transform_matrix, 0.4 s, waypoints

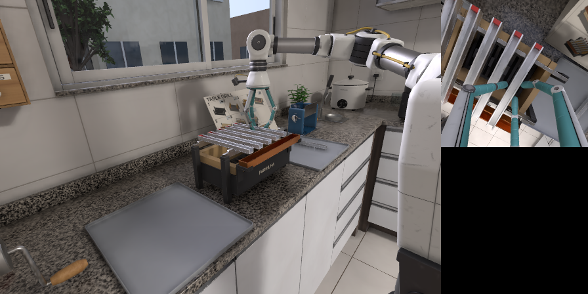R 571 -132 176, 0 4 -100, 14 -99 -4, 35, tips 0 -25 200, 20 12 199, -20 12 199. Base. Camera -21 456 421, 77 -54 -35, -59 -80 -7
matrix: 0.991 0.135 -0.004 0.571 0.135 -0.990 0.042 -0.132 0.002 -0.042 -0.999 0.176; gripper: 0.035; thumb: 0.000 -0.025 0.200; index: 0.020 0.012 0.199; middle: -0.020 0.012 0.199
base: 0.000 0.000 0.000

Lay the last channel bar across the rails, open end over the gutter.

matrix: 0.991 0.135 -0.004 0.573 0.135 -0.990 0.042 -0.153 0.002 -0.042 -0.999 0.216; gripper: 0.040; thumb: 0.000 -0.026 0.200; index: 0.023 0.013 0.199; middle: -0.023 0.013 0.199
